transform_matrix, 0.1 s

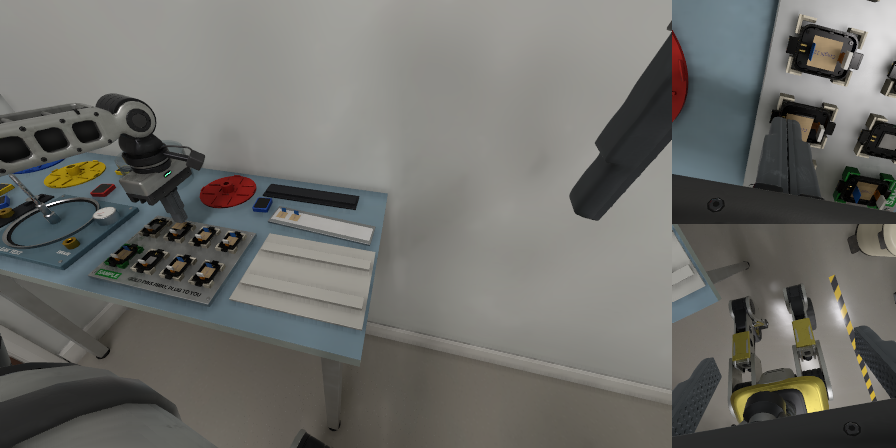R 267 -97 334, 0 0 -100, 0 -100 0, 110. L 358 519 47, 0 0 -100, -98 -20 0, 0. Base. Head 25 42. Camera 116 35 407, 67 31 -67, 42 -91 0
right matrix: 1.000 -0.001 0.000 0.267 -0.001 -1.000 0.001 -0.097 0.000 -0.001 -1.000 0.334; gripper: 0.110
left matrix: 0.200 -0.980 0.000 0.358 -0.980 -0.200 0.003 0.519 -0.003 -0.001 -1.000 0.047; gripper: 0.000
base: 0.000 0.000 0.000
head: 0.437 0.735

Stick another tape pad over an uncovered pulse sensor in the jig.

left matrix: 0.200 -0.980 -0.001 0.354 -0.980 -0.200 0.003 0.517 -0.003 0.000 -1.000 0.042
